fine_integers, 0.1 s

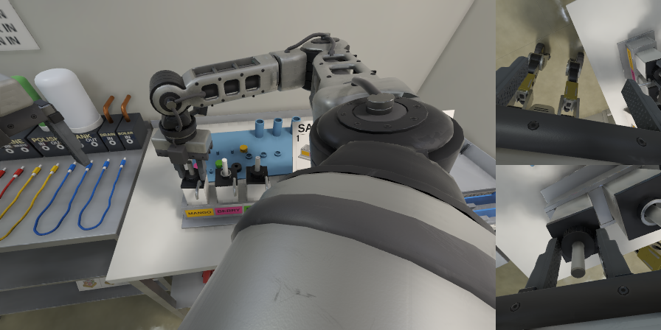R 363 -297 163, 0 0 -100, -92 -38 0, 42. L 396 -78 335, 0 0 -100, 0 -100 0, 110. Base. Head -61 46. Camera 80 -70 538, 34 -61 -72, -87 -49 0
36341,-29695,16264,26111,-17454,35,4183,39613,-7784,33464,31409,27,10,11000,0,0,0,-10574,7978

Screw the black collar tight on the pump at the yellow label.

36346,-29704,16277,27666,-14872,36,4983,39611,-7786,33460,31409,25,9,11000,-2,-3,0,-10567,7977
